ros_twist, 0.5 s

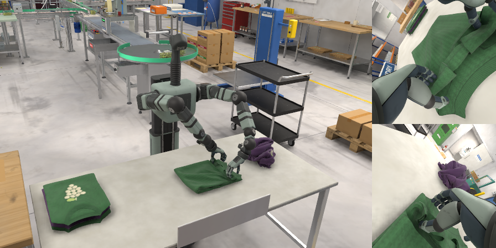R 394 122 833, 0 4 -100, 0 100 4, 51, tips 13 7 105, 17 71 105, 3 71 105, -11 71 102. L 559 122 833, 0 5 -100, 1 100 5, 50, tips 13 -8 104, 18 -71 105, 3 -71 105, -11 -71 102. Base. Camera 1840 -935 1925, -78 45 -43, 49 87 2

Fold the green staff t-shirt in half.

right_twist: {linear: {x: 0.001, y: 0.082, z: -0.001}, angular: {x: 0.12, y: 0.00, z: 0.00}}
right_gripper: {position: 0.050}
right_thumb: {thumb_x: 0.000, thumb_y: 0.000, thumb_z: 0.000}
right_index: {index_x: 0.000, index_y: 0.000, index_z: 0.000}
right_middle: {middle_x: 0.000, middle_y: 0.000, middle_z: 0.000}
right_ring: {ring_x: 0.000, ring_y: 0.000, ring_z: 0.000}
left_twist: {linear: {x: 0.000, y: 0.080, z: -0.001}, angular: {x: 0.11, y: 0.00, z: 0.00}}
left_gripper: {position: 0.050}
left_thumb: {thumb_x: 0.000, thumb_y: 0.000, thumb_z: 0.000}
left_index: {index_x: 0.000, index_y: 0.000, index_z: 0.000}
left_middle: {middle_x: 0.000, middle_y: 0.000, middle_z: 0.000}
left_ring: {ring_x: 0.000, ring_y: 0.000, ring_z: 0.000}
cmd_vel: {linear: {x: 0.000, y: 0.000}, angular: {z: 0.000}}
